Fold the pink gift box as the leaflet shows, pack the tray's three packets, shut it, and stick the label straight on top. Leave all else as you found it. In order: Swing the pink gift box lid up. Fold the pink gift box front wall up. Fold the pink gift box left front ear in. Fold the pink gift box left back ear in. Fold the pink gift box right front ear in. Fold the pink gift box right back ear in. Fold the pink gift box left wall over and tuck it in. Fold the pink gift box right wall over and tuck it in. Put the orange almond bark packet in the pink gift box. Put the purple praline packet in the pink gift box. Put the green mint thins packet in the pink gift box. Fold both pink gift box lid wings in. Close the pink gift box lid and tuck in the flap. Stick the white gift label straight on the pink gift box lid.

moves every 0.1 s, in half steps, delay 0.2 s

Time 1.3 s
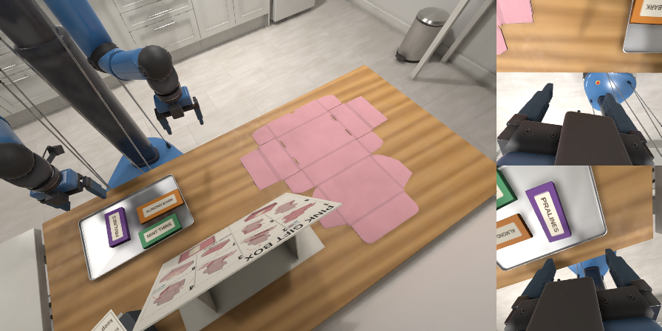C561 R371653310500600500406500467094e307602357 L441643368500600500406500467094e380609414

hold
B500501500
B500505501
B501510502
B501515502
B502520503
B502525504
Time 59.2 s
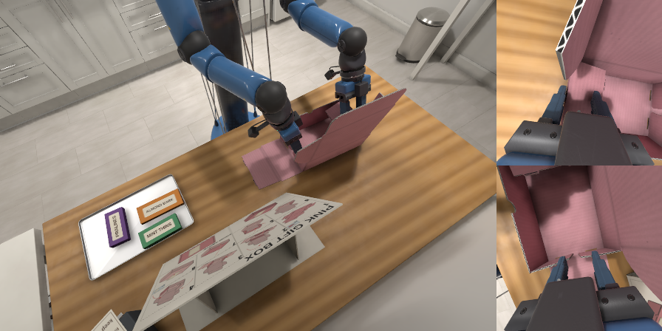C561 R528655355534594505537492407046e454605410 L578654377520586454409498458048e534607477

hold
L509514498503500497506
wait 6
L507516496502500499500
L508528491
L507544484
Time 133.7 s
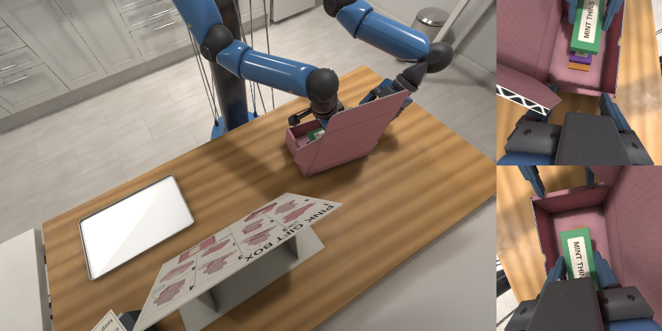C561 R555651362532594512536500407051e472597402 L586655375449584482466500594080e564595445

R500548497
R500538497
R499530498
R500522500498500501512
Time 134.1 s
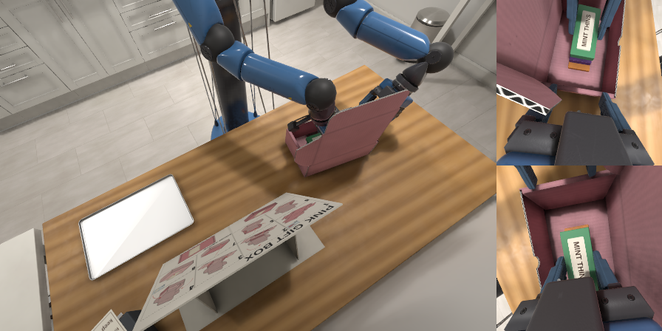C561 R555659362532594512536500407051e473597402 L586655375449584482466500594080e564595445

R500512500
hold
hold
hold
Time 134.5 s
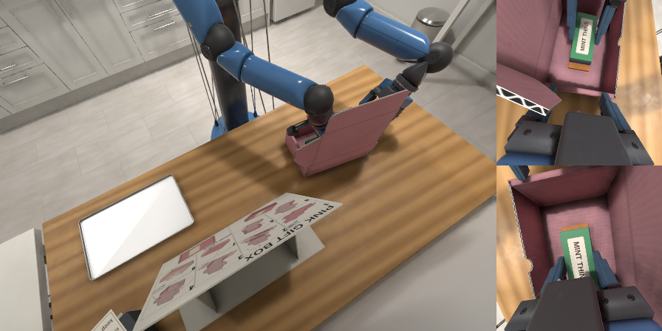C561 R555663362532594512536500407051e473597402 L586655375449584482466500594080e564595445

hold
hold
hold
hold
hold
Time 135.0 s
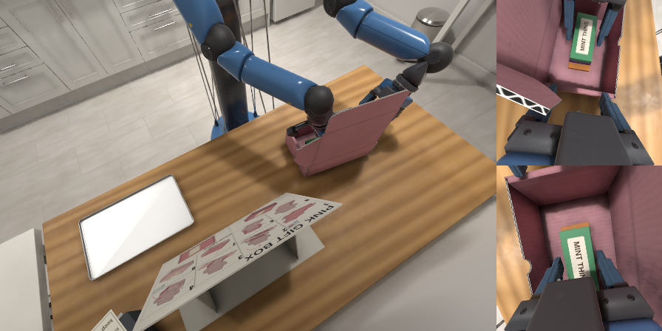C561 R555664362531594511535500407063e473597402 L586655375449584482466500594080e564595445

hold
R500500500
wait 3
R500474500
R500448500
R502436499
R496434498502504499486
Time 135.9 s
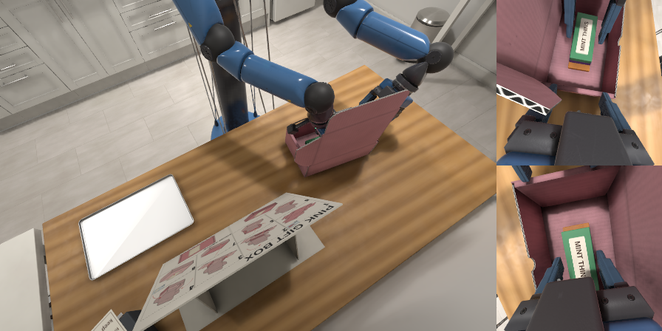C561 R555660362531594511535499407063e473597402 L586655375449584482466500594080e564595445

R459444495509526492500
R420460491517548489472
R401466484520558486500
R403464474520560486471
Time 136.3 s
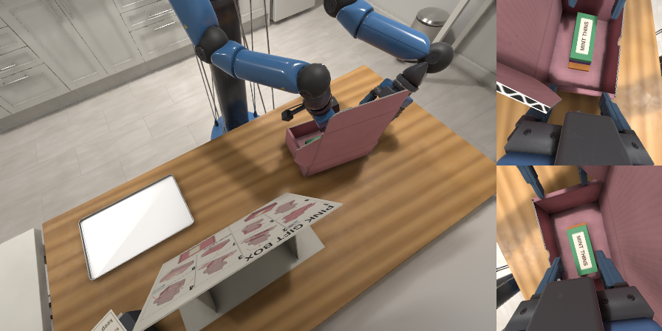C561 R549647362536593511522502403058e468599404 L587655375449584482466500594080e564595445

R410466458520560486500
R420466442520560486488
R430468425518556485500
R437470415517554486490
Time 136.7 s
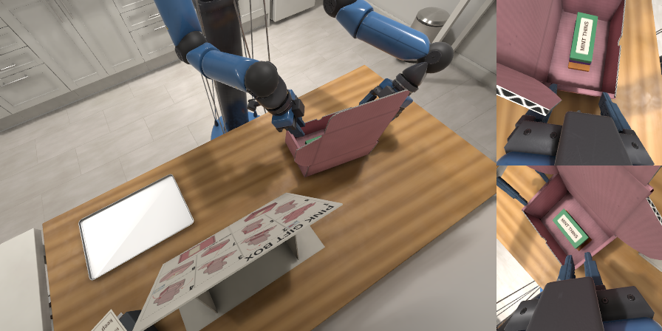C561 R528638355550587504479517404015e451605412 L586655375449584482466500594080e564595445

R450472409517550489500
R469476409514542491500
R504486421506524495500
R533496436502508499500
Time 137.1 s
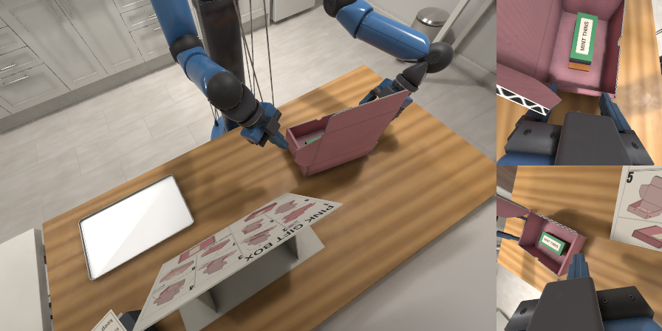C561 R516631336558581493446532422000e448605410 L586655375449584482466500594080e564595445

R530500464
hold
hold
hold
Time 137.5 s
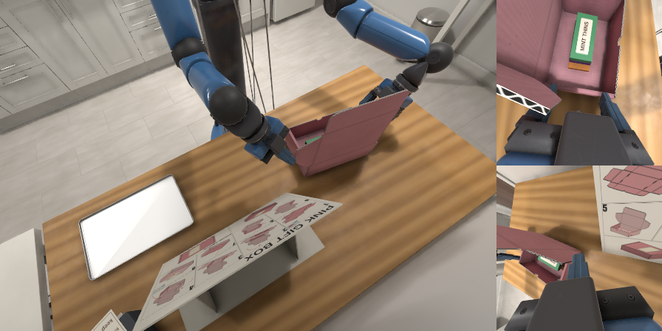C561 R520630325559580491442534427000e452602400 L586655375449584482466500594080e564595445

R505502512 L497514500
R509504526 L497520500
R504506536503504500500
R498506541504508499500
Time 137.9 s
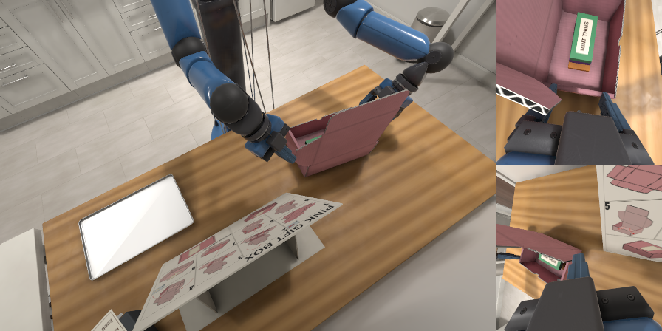C561 R520630327559580491441534426000e452603401 L586655375449584481466500594080e564595445

R502510546512514498500
R508510548519522497500
R521510550523526496500
R537508550524528498500
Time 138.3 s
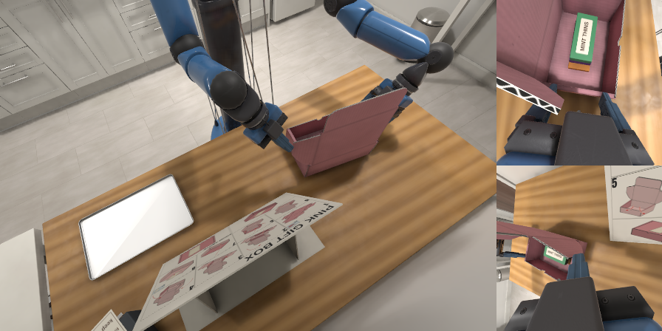C561 R519631337559580490435539434000e449605409 L586655375448584481466500594080e564594444

R550508542522526498500
R558508532514522498500
R559510521503516500500
R559510508490514501500
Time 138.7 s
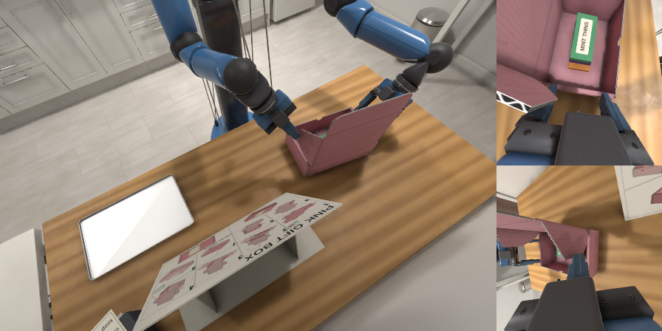C561 R527631347559580490425549455000e447606415 L586655375448584481466500594080e564594444

R556512495480512501500
R554514486473510502500
R552512475473508502500
R548510468480506501500
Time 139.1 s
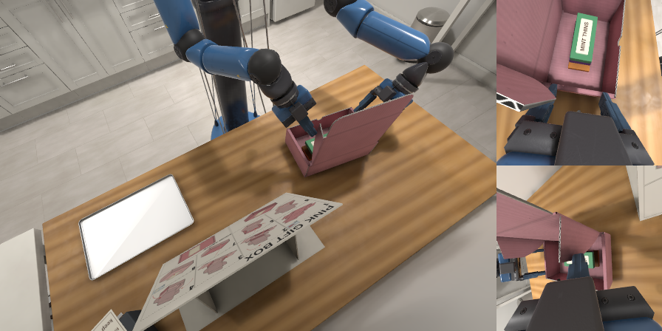C561 R539634349556579476420544459000e450606416 L586655375448583481466500594080e564594444

R545508463487504500500
R539506462
R525504474
R505502491
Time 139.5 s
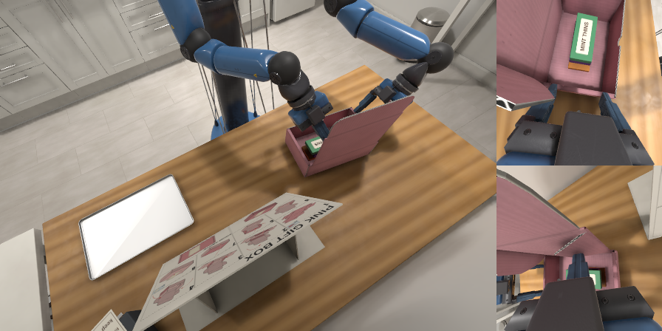C561 R549635342555575463418538456000e455605414 L586655375448583481466500594080e564594444

R477498516507498499500
R453492534514496498500
R442488530523492499500 L497520500
R439484517529488497510
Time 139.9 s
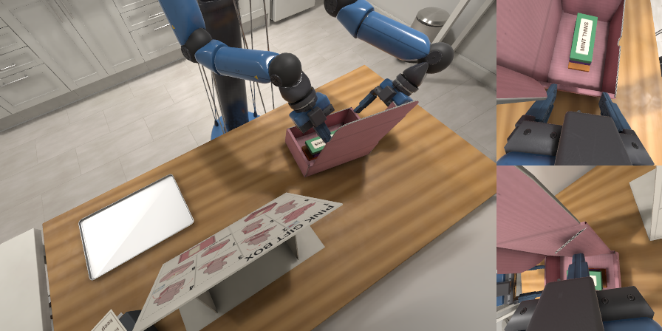C561 R547635343555576466419540457000e456605413 L586655375448583481466500594080e564594444

R438476500524482491507
R437468487509474482513
R439458480493468470500
R446454479488470461512
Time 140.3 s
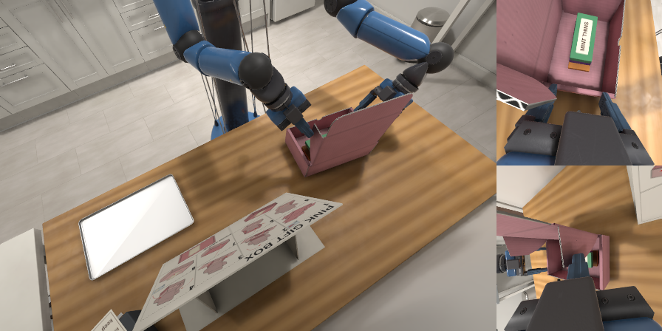C561 R533630346562577485427551455000e449606415 L586655375448583481466500594080e564594444

R471462480517488470500
R496476485551504486508
R511482488569512495500 L497520500
R515486490572516500500
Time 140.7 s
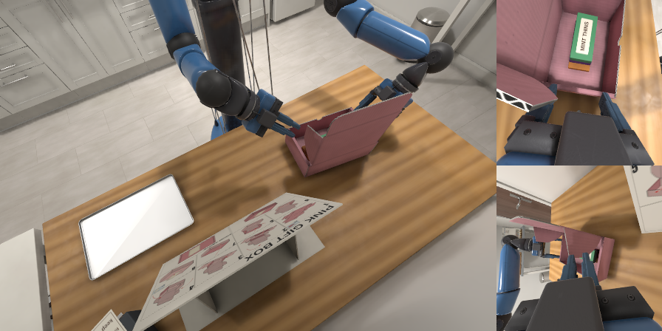C561 R523621343580560499447569450018e445606415 L586655375448584481466500594080e565594444

R515484490571516501500
R515484490570514499504
R514484488570514499500
R514482488571516501500
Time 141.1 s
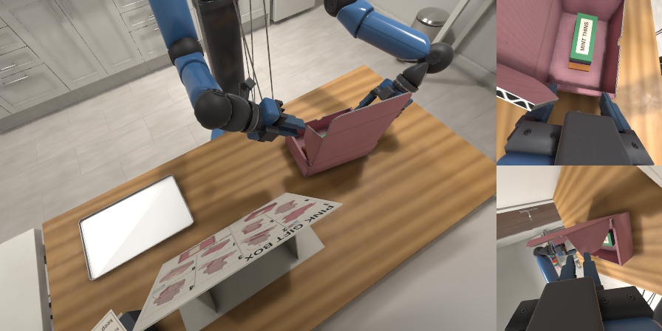C561 R526617341582553521446584500022e449603402 L586655375448583481466500594080e564594444

R515480487571516501500
R515482487570516499503
R517482486570516499500
R516480484570516499500
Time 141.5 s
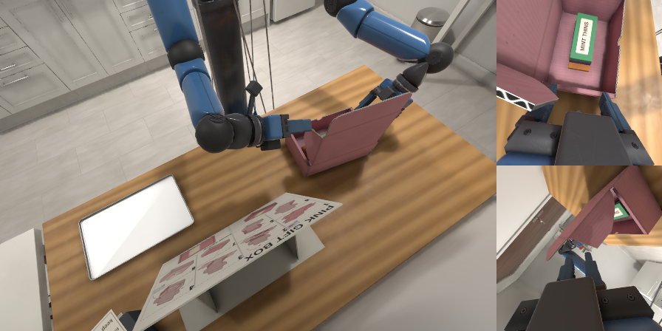C561 R528612339586537536449571549025e451600393 L586655375448583481466500594080e564594444

R516480484570516499500
R516482484570516499503
R514482483568514501500
R512484483560512500500
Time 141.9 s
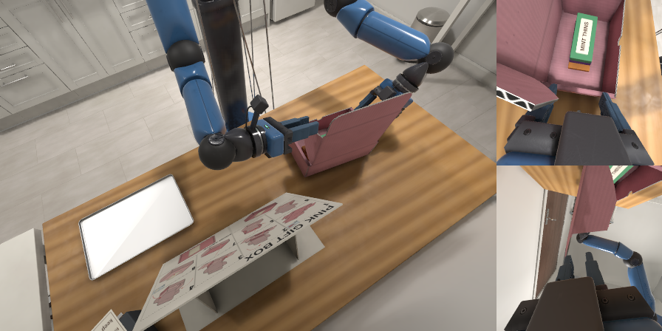C561 R531608337591515539458534584028e452598389 L586655375448583481466500594080e564594444

R510492487536508499500
hold
hold
hold
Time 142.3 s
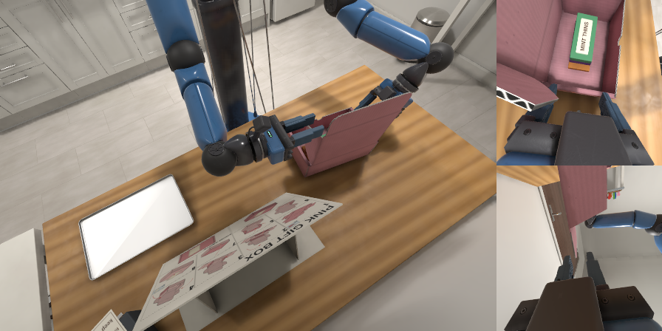C561 R533605334593501536464502593028e452598388 L586655375448583481466500594080e565594444

hold
hold
R505502496
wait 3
R523504502501500502500
R542504507504500502500
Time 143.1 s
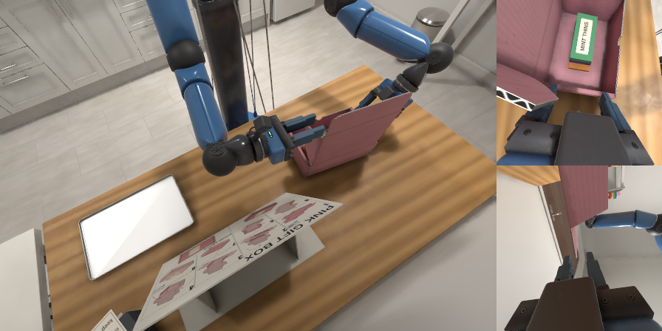C561 R533605334593501536464503593028e453598388 L586655375448583481466500594080e565594444

R550502510
R546502508503500500472
R529502504
hold
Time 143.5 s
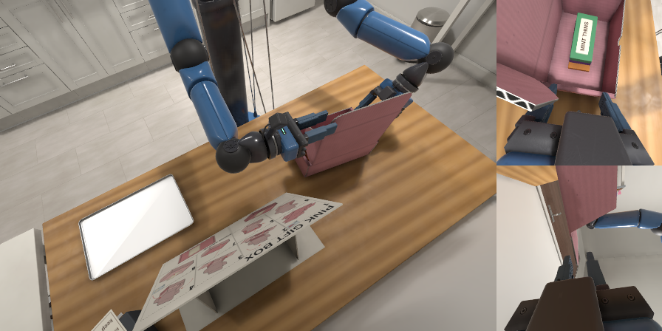C561 R542605336593501536464501593028e455597388 L586655375448583481466500594080e564594444

hold
hold
hold
R501504502497500500500
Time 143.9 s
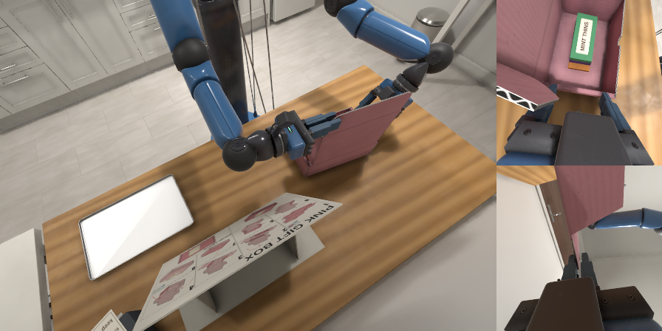C561 R544605337593501536464500593004e457597388 L586655375448583481466500594080e565594444

R494508518475502498500
R486512540448504494500
R481516552432504494500
R479520554427504496500
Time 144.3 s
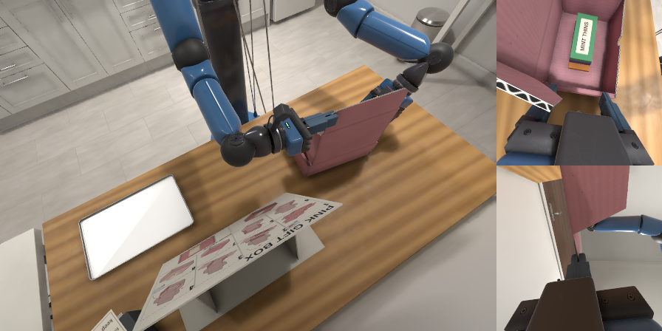C561 R543605340594503534466514593002e455598391 L586655375448583481466500594080e564594444

R481526552428506495500
R483532551427508490500
R483536548429508489500
R485538544430510488500
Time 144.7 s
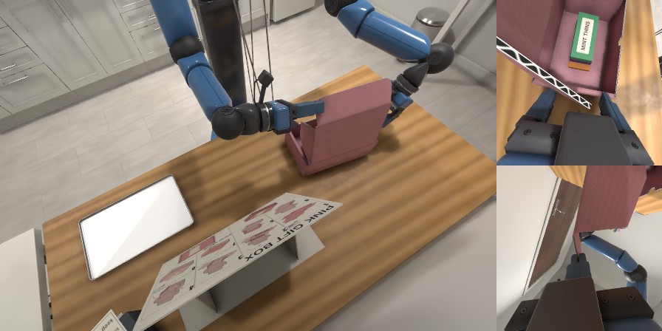C561 R538608352596511525474562574002e448605407 L587655375448583482466499594080e565594444

R485540536436510486500
R489542530440508485500
R491544526440506485500
R489548525443504485500
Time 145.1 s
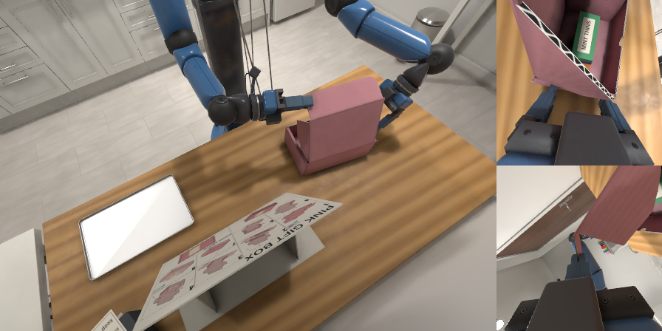C561 R535615362599507515488593535002e441607423 L587655375448584483466498594080e565594444

R489554525445496484500
R489562527442488483500
R489570530440478487500
R490574529440470493500
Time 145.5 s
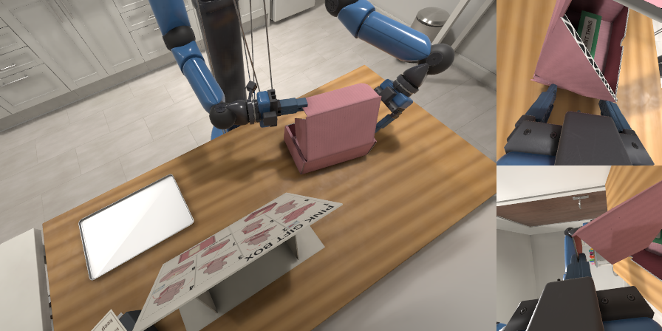C561 R533622366599497512505599488004e438607428 L586655375448584483466498594080e565594443

R493576526441468497500
R495588525440468503500
R496602527439470511500
R505500493511504501500 L503504495501500502500
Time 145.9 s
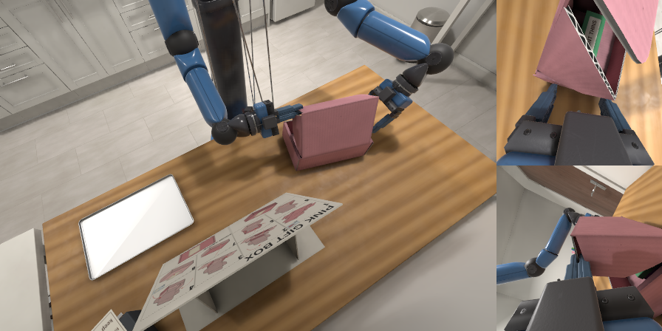C561 R531629368596495529522578441004e442607420 L586655375448584483466499594080e565594443

L505504488
hold
R502508499498496501500
hold
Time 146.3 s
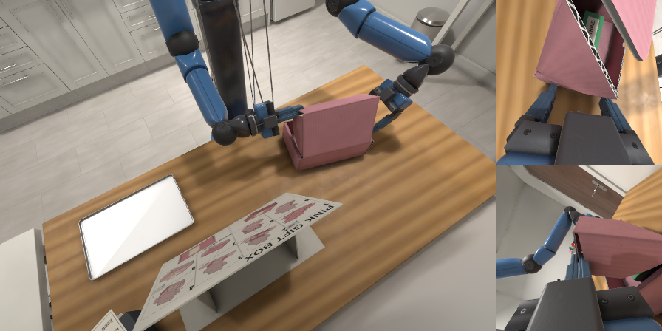C561 R532628367596495528522578441003e442607420 L587655375447583484467496594081e565594443

hold
R500506503
hold
hold
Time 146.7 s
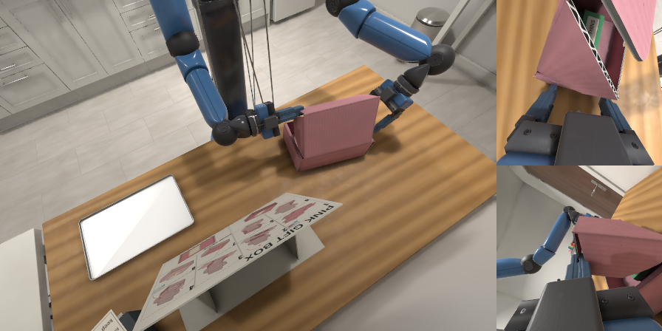C561 R532628367596496528521578441003e443607419 L587655375448584484466497594080e565594443

hold
hold
R504496492511502501500 L500494497
R507486481524510504500 L497488497499500498500
R509480474529514504500 L492488496497508497500
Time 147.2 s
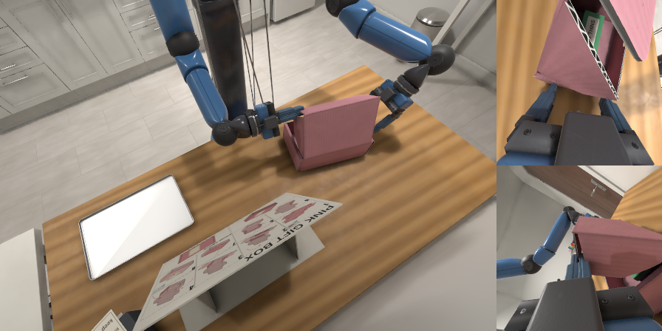C561 R532628367596496528521578441003e443607419 L587655375448584484466497594081e565594443

R508478478529514504500 L487494497496514498500
R504486486517510502500 L489504496497512500500
L493512498499506498500
L496518498499502498500
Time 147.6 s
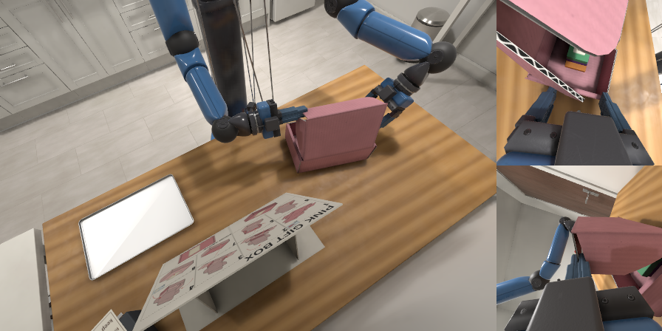C561 R534625363598496519512589457002e442607421 L585653374448584485472500596080e564594443

L497526500
R500500497500500497500 L497526500
R502500496 L497526500
hold
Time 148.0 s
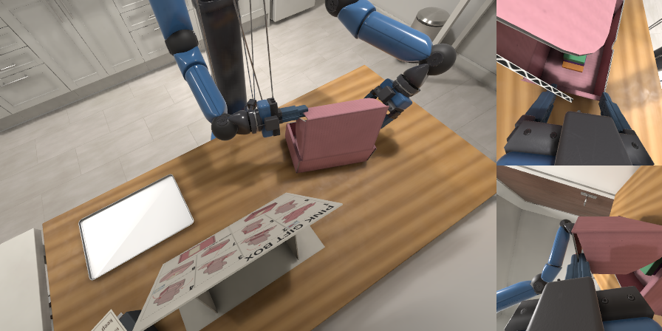C561 R534624362598496517511590458002e442607421 L585653374447584487475500597080e565593442

L497526500496500498500
hold
hold
R502492496518514500500
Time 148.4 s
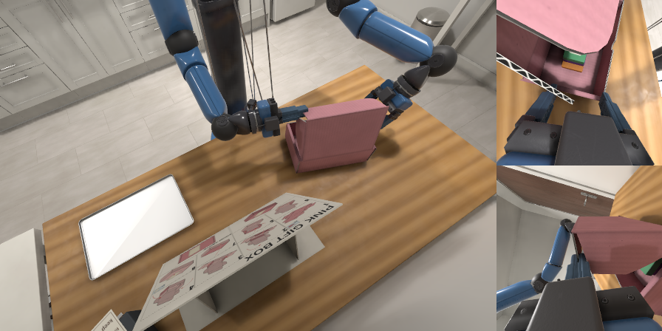C561 R534624362598496517511591459002e442607421 L585654374446584488475498597081e566592441

R502484496541526502500
R502480496551532505500
R503478495556530508500
R502478490560520510500
